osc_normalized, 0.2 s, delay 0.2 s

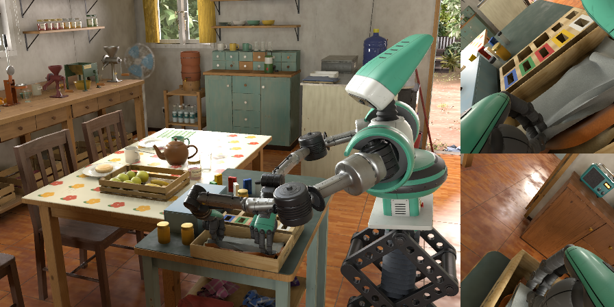R 360 271 847, 1 0 -100, -4 100 0, 0, tips 16 41 123, 24 55 125, 5 52 124, -10 42 59, -22 40 54. L 544 271 846, -1 -1 -100, -2 100 -1, 0, tips 18 -47 121, 24 -62 125, 6 -61 125, -10 -43 56, -22 -42 51. Base. Camera -70 1591 1594, 37 -88 -29, -92 -38 -2

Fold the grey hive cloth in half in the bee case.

[0.000, 0.000, 0.000, 0.000, 0.000, 0.000, 0.70, 0.002, -0.015, -0.004, -0.002, 0.025, -0.001, 0.001, 0.009, -0.002, 0.001, -0.002, 0.015, 0.005, 0.001, 0.008, 0.000, 0.000, 0.000, 0.000, 0.000, 0.000, 1.00, -0.001, 0.043, 0.017, 0.002, -0.019, 0.009, 0.002, -0.016, 0.011, 0.001, 0.008, 0.011, 0.000, 0.000, 0.000, 0.000, 0.000, 0.000]
